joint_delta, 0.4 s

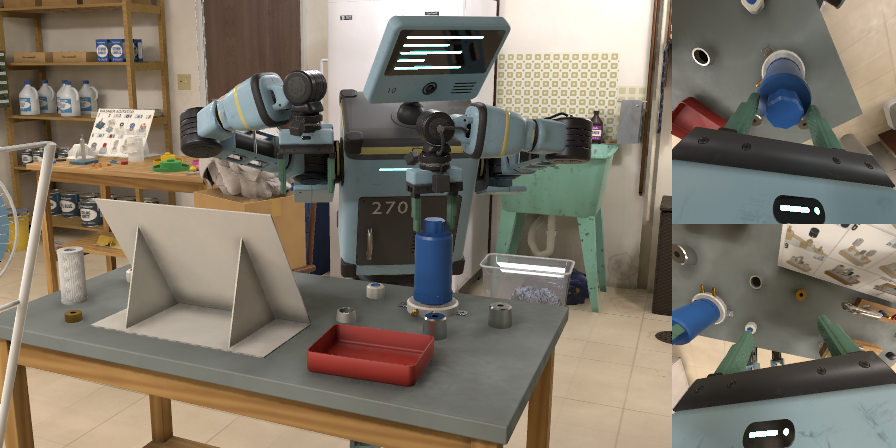R joints 144 54 -86 109 -66 108 -120, 431 -267 278, 0 0 -100, 0 -100 0, 88. L joints 132 14 -85 99 105 -96 -81, 433 4 192, 0 1 -100, -22 98 1, 66. Torso joints 397. Base. Camera 1989 -285 554, -97 5 -22, 5 100 -1

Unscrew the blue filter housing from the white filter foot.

R498501499501499498499500 L485499514501486488277466 T501 B500500500
